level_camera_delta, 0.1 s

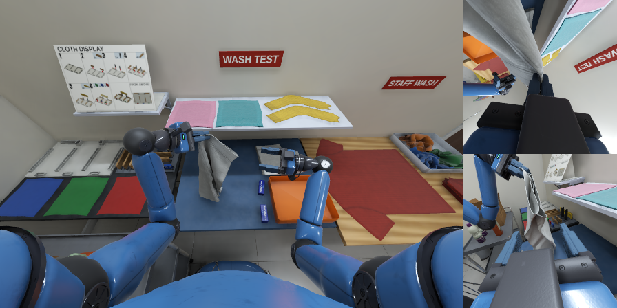R 131 503 398, -97 9 22, 23 -1 97, 81. L -98 398 423, 65 47 60, -19 -66 72, 7. Base. Head 0 50. Camera 1688, 0 77 64, 100 0 0

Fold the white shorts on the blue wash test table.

R502501500500500500503 L506497500510498512499 B500500500
